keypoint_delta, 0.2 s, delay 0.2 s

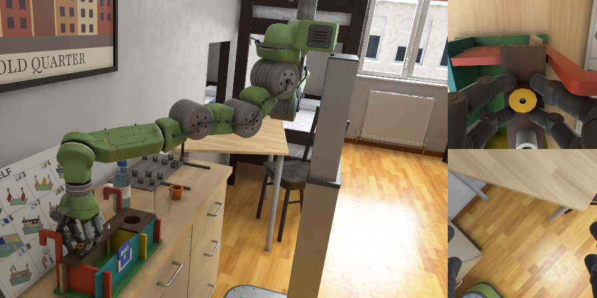R 352 461 2099, -25 90 37, 88 5 48, 126, tips 18 -74 147, 18 74 147, -18 74 147, -18 -74 147. L -311 571 847, 0 100 1, -94 -1 34, 13, tips 18 14 147, 18 -14 146, -18 -15 146, -18 15 146. Base. Camera 686, 3 32 95, 100 -9 0

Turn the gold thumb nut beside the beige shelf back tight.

R500500500t500500500i500500500m500500500r500500500 L500500500512500496488500504t500493500i500507500m500505500r500493500 B500500500
